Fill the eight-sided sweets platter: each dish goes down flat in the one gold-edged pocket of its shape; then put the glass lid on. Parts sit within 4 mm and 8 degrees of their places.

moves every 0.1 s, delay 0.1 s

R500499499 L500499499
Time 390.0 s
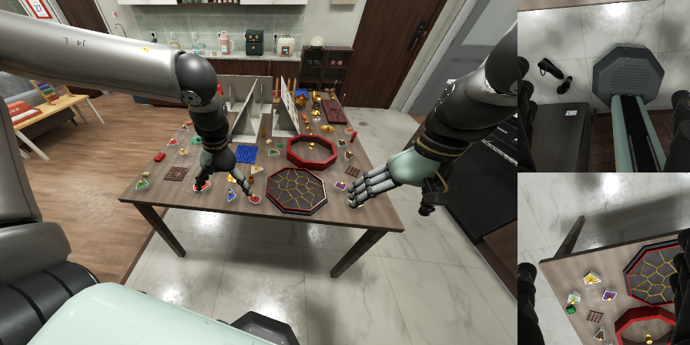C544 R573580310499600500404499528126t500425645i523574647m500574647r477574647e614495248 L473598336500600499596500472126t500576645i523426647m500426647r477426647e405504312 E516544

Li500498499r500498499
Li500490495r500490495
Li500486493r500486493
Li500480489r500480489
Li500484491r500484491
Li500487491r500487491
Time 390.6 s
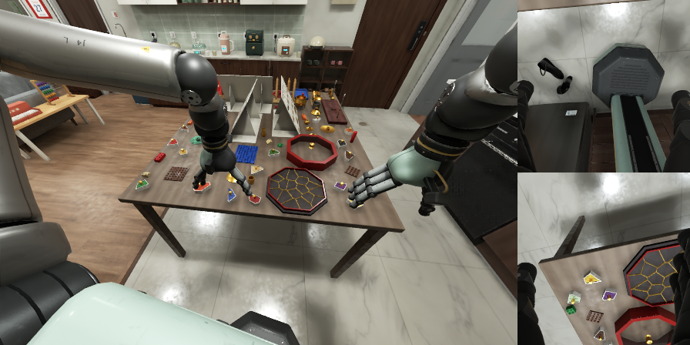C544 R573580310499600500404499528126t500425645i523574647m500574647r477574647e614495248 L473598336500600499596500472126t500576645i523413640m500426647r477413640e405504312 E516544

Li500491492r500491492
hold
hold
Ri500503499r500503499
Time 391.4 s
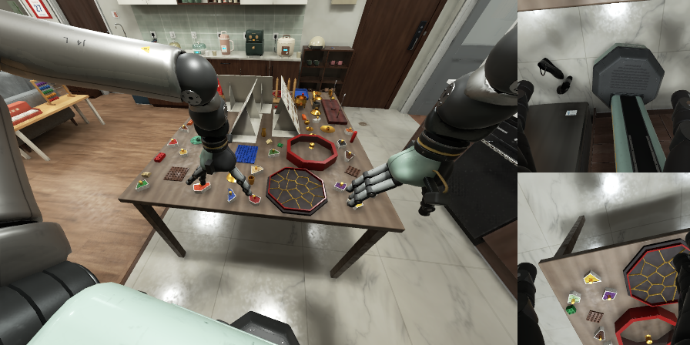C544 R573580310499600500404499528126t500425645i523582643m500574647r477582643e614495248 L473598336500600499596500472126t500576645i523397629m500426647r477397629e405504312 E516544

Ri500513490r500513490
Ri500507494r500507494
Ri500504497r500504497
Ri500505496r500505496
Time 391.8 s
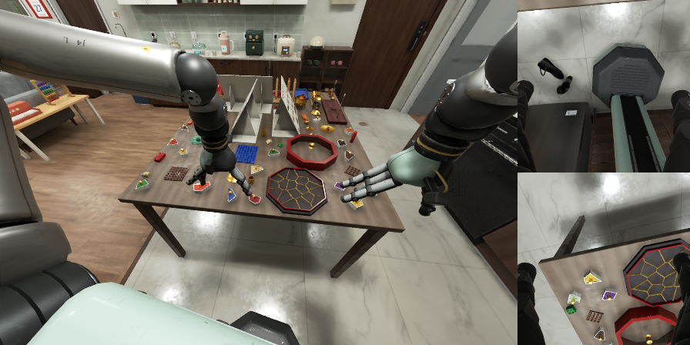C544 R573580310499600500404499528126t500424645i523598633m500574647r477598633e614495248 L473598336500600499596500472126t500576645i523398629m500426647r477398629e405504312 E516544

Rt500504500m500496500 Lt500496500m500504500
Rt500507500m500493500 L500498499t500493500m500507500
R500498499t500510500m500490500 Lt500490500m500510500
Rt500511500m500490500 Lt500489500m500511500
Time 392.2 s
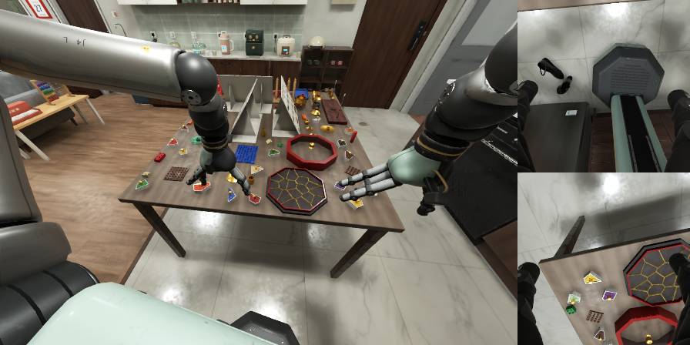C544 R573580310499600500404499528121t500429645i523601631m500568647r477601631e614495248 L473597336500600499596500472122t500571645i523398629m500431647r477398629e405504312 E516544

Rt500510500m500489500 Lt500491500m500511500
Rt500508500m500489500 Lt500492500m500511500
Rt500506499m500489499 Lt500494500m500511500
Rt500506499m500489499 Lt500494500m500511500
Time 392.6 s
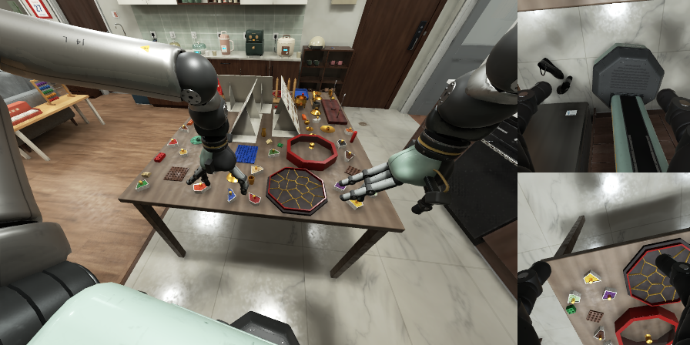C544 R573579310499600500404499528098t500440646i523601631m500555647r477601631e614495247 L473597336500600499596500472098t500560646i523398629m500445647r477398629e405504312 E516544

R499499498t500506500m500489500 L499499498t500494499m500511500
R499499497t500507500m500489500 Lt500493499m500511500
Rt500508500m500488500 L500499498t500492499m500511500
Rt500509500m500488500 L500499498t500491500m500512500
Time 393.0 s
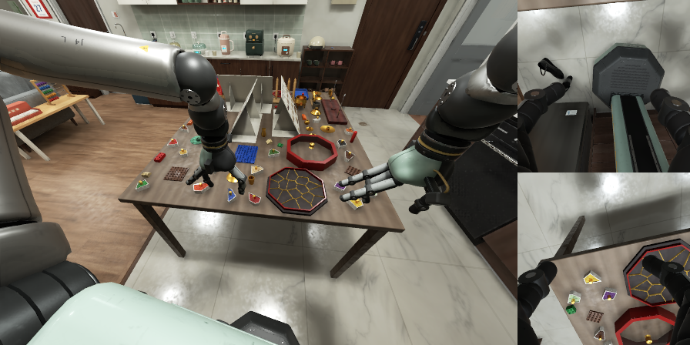C544 R572579310499600500404499528079t500446645i523601631m500543647r477601631e614494247 L472597336500600499596500472079t500553645i523398629m500457647r477398629e405504312 E516544

Rt500509500m500488500 Lt500491500m500512500
Rt500509500m500489500 Lt500491500m500512500
Rt500509500m500495500 Lt500491500m500505500
Rt500509500m500495500 Lt500491500m500505500 E498501
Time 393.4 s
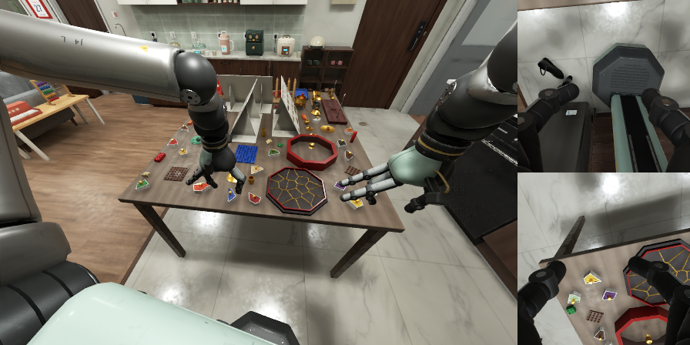C544 R572579310499600500404499528056t500455645i523601631m500529647r477601631e614495247 L473597336500600499596500472056t500544645i523398629m500470647r477398629e405504312 E516544

Rt500510500 Lt500490500 E483512
Rt500511500 Lt500489500 E459529
Rt500508500m500499500 Lt500496500m500502500 E440543
Rt500503499i500500499m500494499r500500499 Lt500497499i500501501m500506498r500501501 E439544
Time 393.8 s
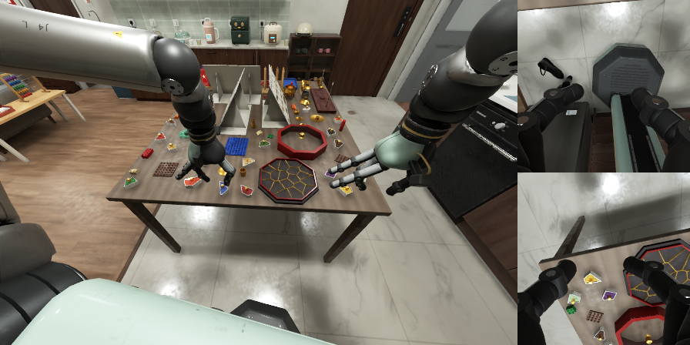C548 R565578317499600500402499518043t500466645i523601631m500526646r477601631e612493259 L463596334500600499598500482043t500534645i523398629m500474647r477398629e398502303 E510548

Rt500502499i500498502r500498502 Lt500498499i500503503r500503503 E458531
Ri500497503r500497503 Li500505504r500505504
Rt500502499i500498502r500498502 Lm500502500
Rt500502500i500498501r500498501 Li500503503r500503503
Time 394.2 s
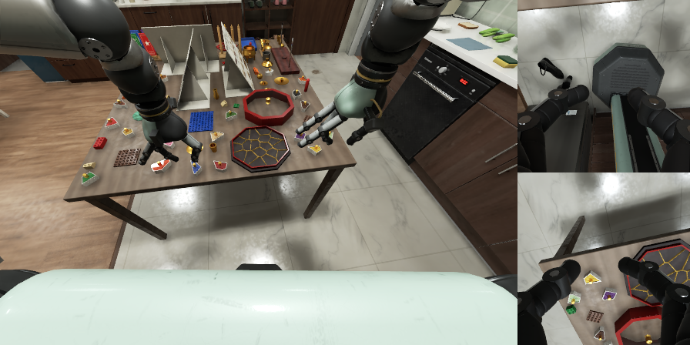C556 R548575330499600500400499501035t500469645i523598633m500521646r477598633e605491281 L445593328500600499600500499036t500532644i523401633m500479645r477401633e386500286 E500555

Lt500499500i500504503r500504503
Ri500499501r500499501 Li500505503r500505503
Rt500501500 Lt500499500i500503502r500503502
R500499499t500502500i500507494m500505501r500507494 L500498499t500496501i500492493m500495501r500492493
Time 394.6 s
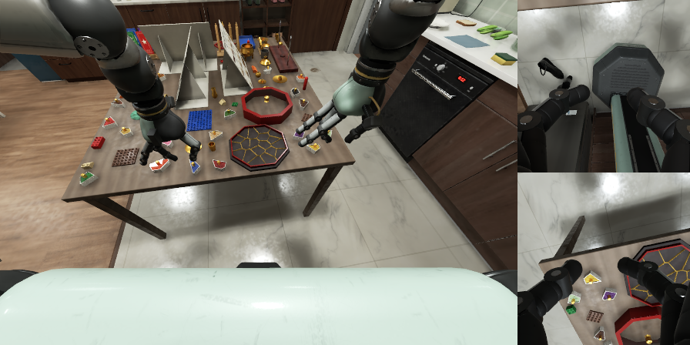C556 R548575330499600500400499500033t500470645i523593637m500521646r477593637e605491281 L444593327500600499600500500035t500531644i523407636m500479646r477407636e386500286 E500556

R500494499i500505496r500505496e499495501 L500494499i500491493r500491493e501495501
R500487499e499488501 L500487499i500492494r500492494e501488501
R500480498i500504497r500504497e499482501 L500480499e501482501
R500475498i500504496r500504496e499478500 L500475498e501478500
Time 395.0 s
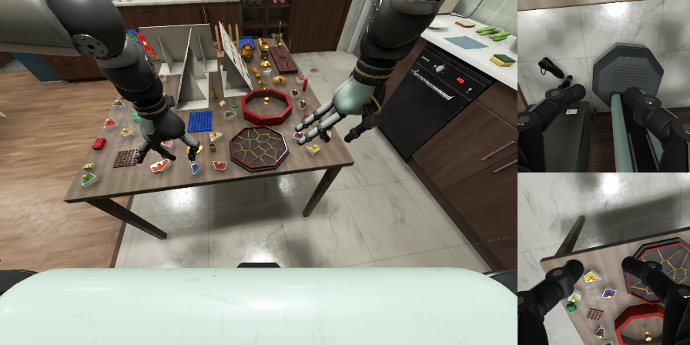C556 R548575330499600500400499500036t500472645i523598633m500525646r477598633e605492281 L444593327500600499600500500036t500528645i523398629m500475646r477398629e386501285 E500556

R500473499i500504496r500504496e498477500 L500474498e501477500
R501477499e499479501 L500477499e501479501
R500479499i500502498r500502498e499480502 L500479500e501480502
R500480499e499480502 L501480499e501480502
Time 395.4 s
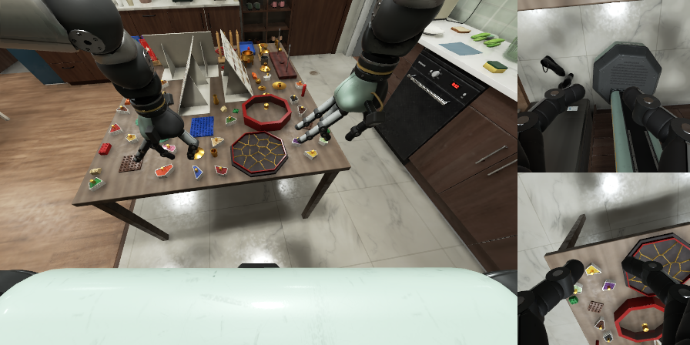C556 R548573330499600500400499500036t500472644i523598633m500525647r477598633e605491281 L444591328500600499600500500035t500528645i523397629m500475646r477397629e386500285 E500556

R500479499e499480502 L501479499e501480502
R500480498i500505495r500505495e499480502 L500480499e501480502
R500483498e500481503 L500482499e501481503
R500489499e500485503 L500488498e501485504
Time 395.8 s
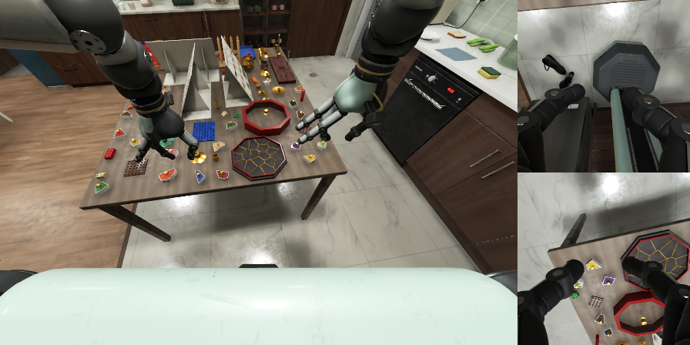C556 R548574330499600500400499500036t500472644i523597634m500525647r477597634e605491281 L444592328500600499600500500035t500528645i523397629m500475646r477397629e386501285 E500556

hold
hold
R500499499
hold
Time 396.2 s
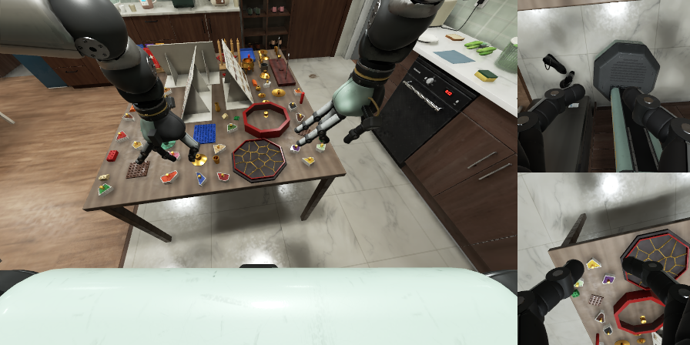C556 R548576330499600500400499500036t500472644i523598633m500525647r477598633e605491281 L444594327500600499600500500035t500528645i523397629m500475646r477397629e386500286 E500556

hold
hold
B500497502
B500494504
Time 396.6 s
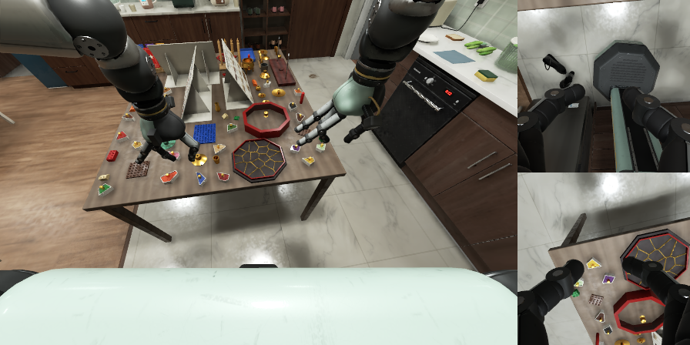C556 R548575330499600500400499500036t500472644i523598633m500525647r477598633e605491281 L444593327500600499600500500035t500528645i523397629m500475646r477397629e386500286 E500556

B500490507
L502499499 B501486509
B501482512
B501479514
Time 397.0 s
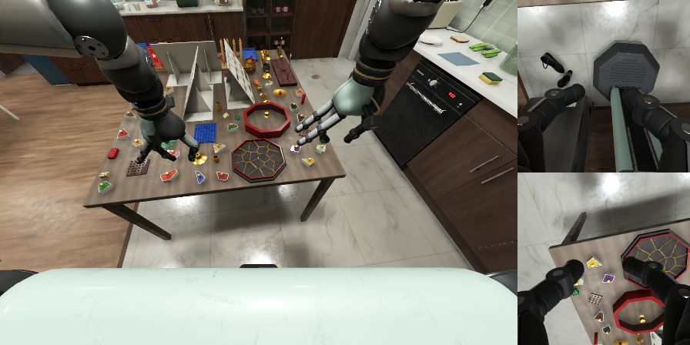C556 R548575330499600500400499500036t500472644i523598633m500525647r477598633e605491281 L445593328500600499600500500035t500528645i523397629m500475646r477397629e386500286 E500556

B501476516
B501473518
B501469521
B502465523
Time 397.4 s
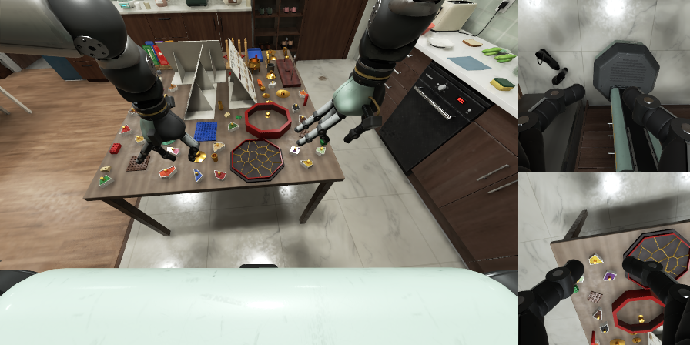C556 R548575330499600500400499500036t500472644i523598633m500525647r477598633e605491281 L445593327500600499600500500035t500528645i523397629m500475646r477397629e387500286 E500556

B502462525
B502459527
R502500499 B503456530
B503453531
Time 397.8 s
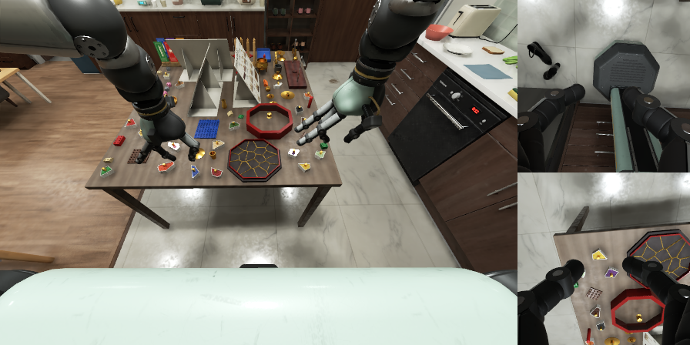C556 R548575330499600500400499500036t500472644i523598633m500525647r477598633e603491280 L444593328500600499600500500035t500528645i523397629m500475646r477397629e385500287 E500556

B503450533
B503448535
B504445537
B504443538
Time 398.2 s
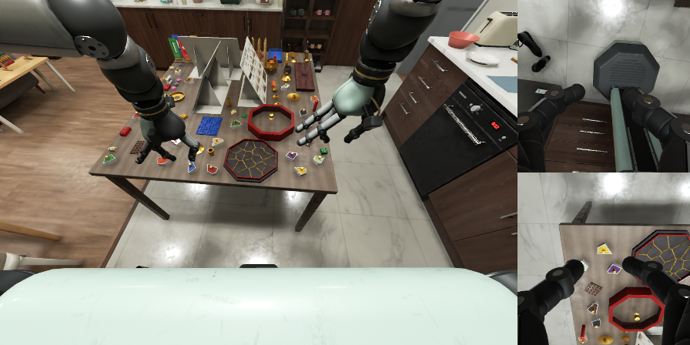C556 R548575330499600500400499500036t500472644i523598633m500525647r477598633e603491280 L444593328500600499600500500035t500528645i523397629m500475646r477397629e384500287 E500556

B504439541
B504437542
B504436543
B505434544
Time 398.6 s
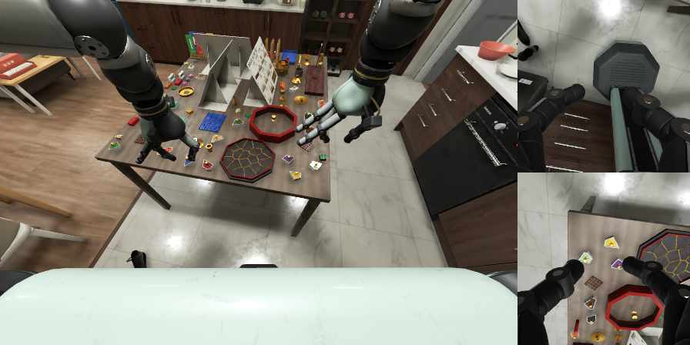C556 R548575330499600500400499500036t500472644i523598633m500525647r477598633e602491280 L444593328500600499600500500035t500528645i523397629m500475646r477397629e384500288 E500556

B505433545
B505431546
B505428548
B505429548
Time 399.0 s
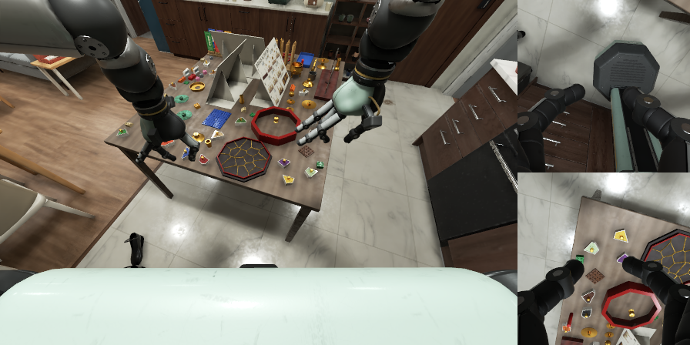C556 R548575330499600500400499500036t500472644i523598633m500525647r477598633e605491281 L445593328500600499600500500035t500528645i523397629m500475646r477397629e387500286 E500556

B505428549
B506426550
B506425550
B506424551
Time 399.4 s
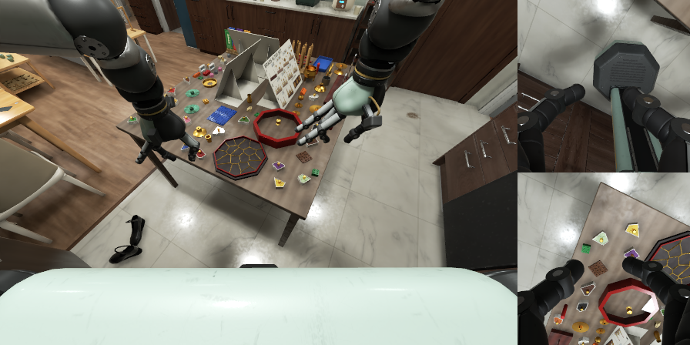C556 R548575330499600500400499500036t500472644i523598633m500525647r477598633e602491280 L444593328500600499600500500035t500528645i523397629m500475646r477397629e383500288 E500556

B506424551
B506425550
B505423551
B505423551
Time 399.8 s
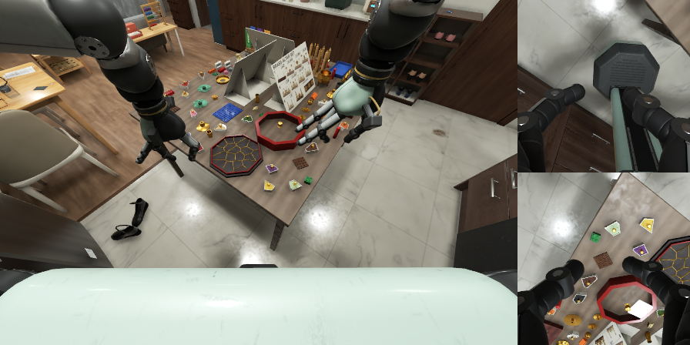C556 R548575330499600500400499500036t500472644i523598633m500525647r477598633e602491279 L444593328500600499600500500035t500528645i523397629m500475646r477397629e383500288 E500556

B506425551
B506425551
B506426550
B506426549
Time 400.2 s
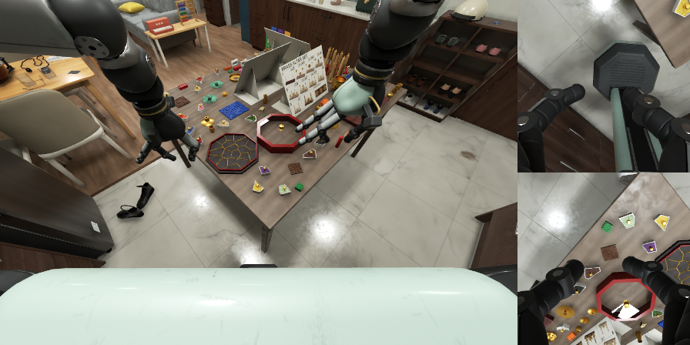C556 R548575330499600500400499500036t500472644i523598633m500525647r477598633e602491280 L444593328500600499600500500035t500528645i523397629m500475646r477397629e383500288 E500556

B505427548
B505428548
B505429548
B505431547
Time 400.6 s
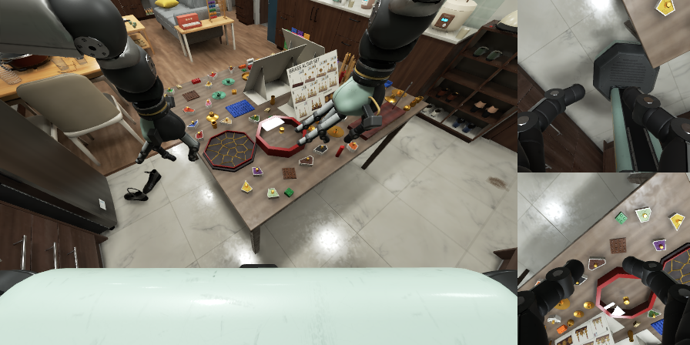C556 R548575330499600500400499500036t500472644i523598633m500525647r477598633e602491279 L444593328500600499600500500035t500528645i523397629m500475646r477397629e383500288 E500556

B505433545
B505435543
B504437542
B504438542
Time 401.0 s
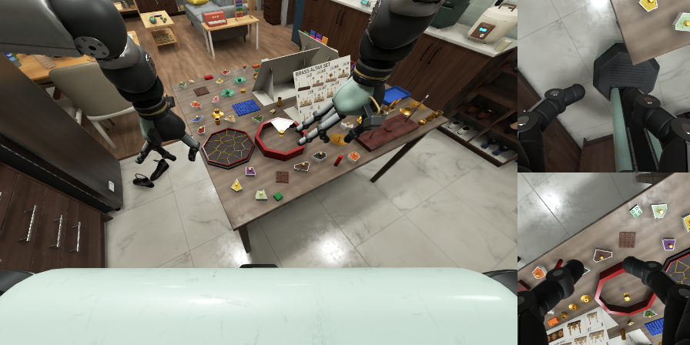C556 R548575330499600500400499500036t500472644i523598633m500525647r477598633e602491280 L444593328500600499600500500035t500528645i523397629m500475646r477397629e384500288 E500556

B504442539
B504444538
B503445537
B503449534
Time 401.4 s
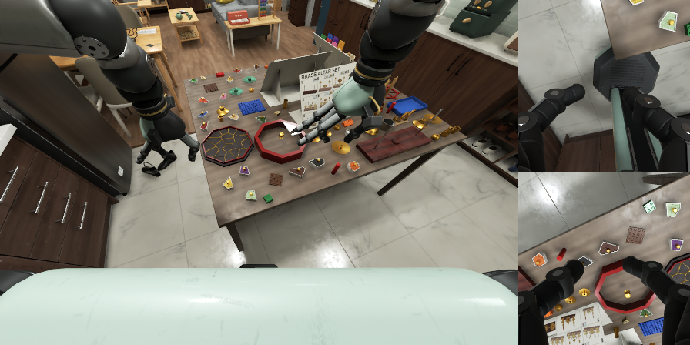C556 R548575330499600500400499500036t500472644i523598633m500525647r477598633e603491280 L444593328500600499600500500035t500528645i523397629m500475646r477397629e384500288 E500556

B503452532
B503454531
B502457529
B502460527
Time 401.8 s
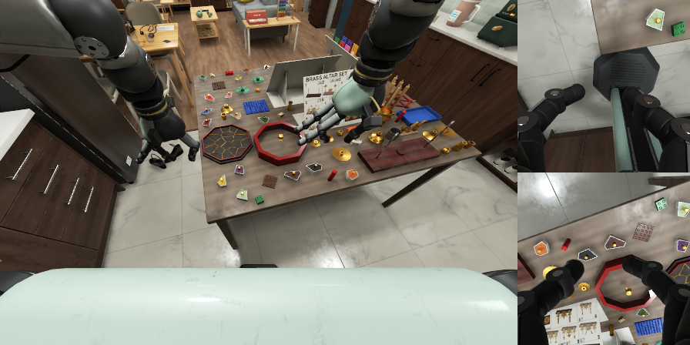C556 R548575330499600500400499500036t500472644i523598633m500525647r477598633e603491280 L444593328500600499600500500035t500528645i523397629m500475646r477397629e384500287 E500556

B502464524
B502467522
B501469520
B501473518
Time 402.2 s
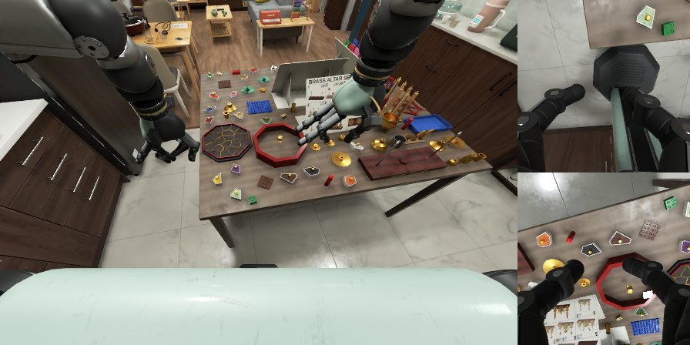C556 R548575330499600500400499500036t500472644i523598633m500525647r477598633e603491280 L444593328500600499600500500035t500528645i523397629m500475646r477397629e385500287 E500556

B501477516
B501481513
B500484511
B500487509
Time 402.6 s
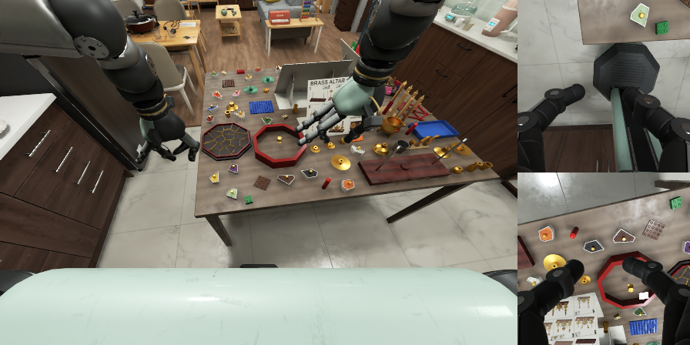C556 R548575330499600500400499500036t500472644i523598633m500525647r477598633e604491281 L444593327500600499600500500035t500528645i523397629m500475646r477397629e385500286 E500556

B501491506
B501495503
hold
hold
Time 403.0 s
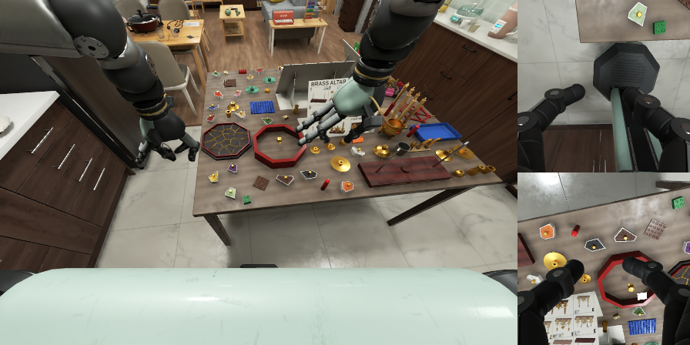C556 R548575330499600500400499500036t500472644i523598633m500525647r477598633e604491281 L444593328500600499600500500035t500528645i523397629m500475646r477397629e386500286 E500556

hold
hold
hold
hold
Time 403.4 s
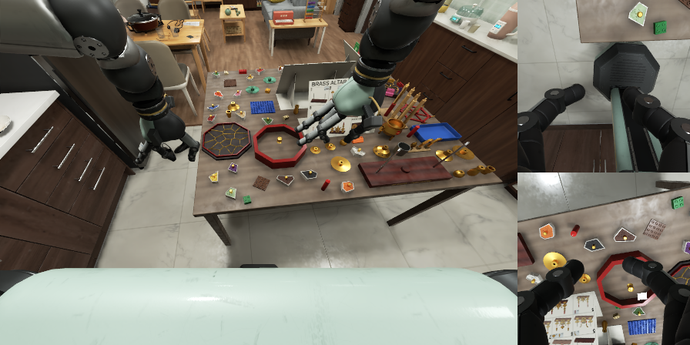C556 R548575330499600500400499500036t500472644i523598633m500525647r477598633e605491281 L444593327500600499600500500035t500528645i523397629m500475646r477397629e386500286 E500556

hold
B500498500
B500494501
B500490501
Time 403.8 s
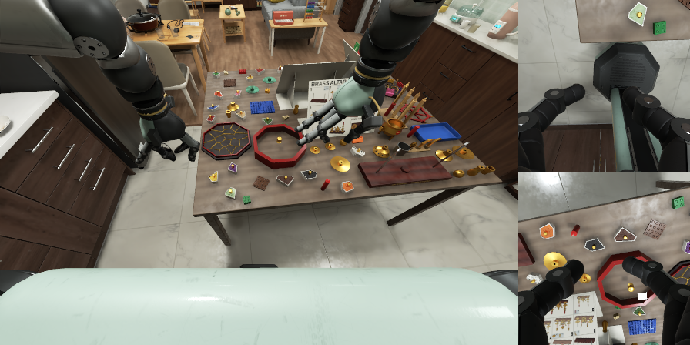C556 R548575330499600500400499500036t500472644i523598633m500525647r477598633e605491281 L445593327500600499600500500035t500528645i523397629m500475646r477397629e386500286 E500556

B499486502
B499483502
B499479503
B499476503
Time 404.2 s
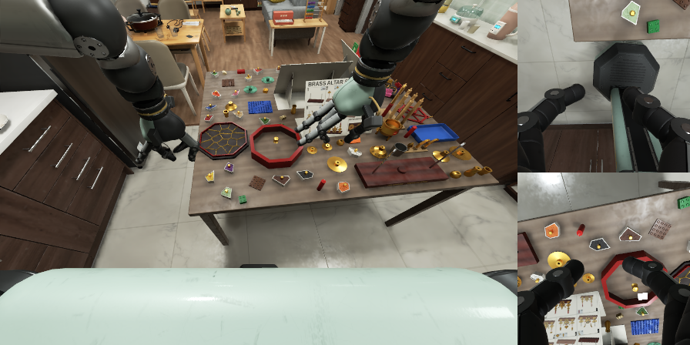C556 R548575330499600500400499500036t500472644i523598633m500525647r477598633e604491281 L445593327500600499600500500035t500528645i523397629m500475646r477397629e385500286 E500556

B499473503
B499470503
B498465504
B498462505
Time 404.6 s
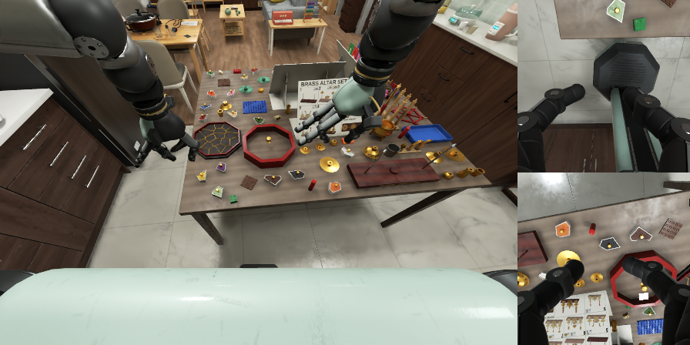C556 R548575330499600500400499500036t500472644i523598633m500525647r477598633e604491281 L445593327500600499600500500035t500528645i523397629m500475646r477397629e385500286 E500556

B498459505
B499457505
B498453506
B498450506
